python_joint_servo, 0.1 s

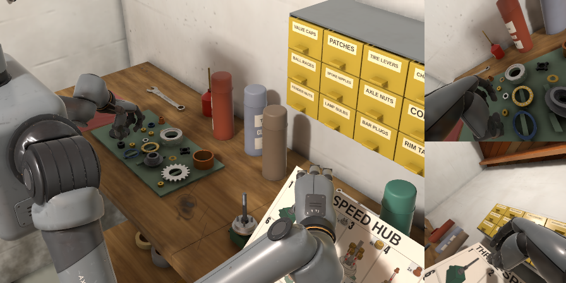R joints -10 22 41 120 109 -71 -56, 472 -359 1131, 62 55 -56, 40 39 83, 12, tips 17 32 124, 25 61 124, 6 61 124, -14 61 121. L joints -12 69 -25 134 12 -70 79, 444 318 950, 1 1 -100, -92 -39 -1, 12, tips 17 -27 108, 26 -66 109, 6 -43 75, -13 -40 67. Torso joints 753. Base. Camera -139 -918 1780, 48 68 -54, 80 -60 -5
right.servo_j([-0.183, 0.384, 0.710, 2.099, 1.905, -1.240, -0.984])
right.gripper.move(0.012)
right.move_thumb(0.017, 0.032, 0.124)
right.move_index(0.025, 0.061, 0.124)
right.move_middle(0.006, 0.061, 0.124)
right.move_ring(-0.014, 0.061, 0.121)
left.servo_j([-0.203, 1.211, -0.434, 2.342, 0.214, -1.226, 1.384])
left.gripper.move(0.012)
left.move_thumb(0.017, -0.027, 0.108)
left.move_index(0.026, -0.066, 0.109)
left.move_middle(0.006, -0.043, 0.075)
left.move_ring(-0.013, -0.040, 0.067)
torso.move(0.753)
base.move(0.000, 0.000, 0.000)

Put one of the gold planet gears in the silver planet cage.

right.move_thumb(0.017, 0.032, 0.123)
right.move_index(0.025, 0.061, 0.125)
right.move_middle(0.006, 0.061, 0.125)
left.servo_j([-0.196, 1.192, -0.459, 2.318, 0.190, -1.213, 1.385])
left.move_thumb(0.017, -0.026, 0.108)
left.move_middle(0.006, -0.043, 0.074)
left.move_ring(-0.013, -0.040, 0.068)
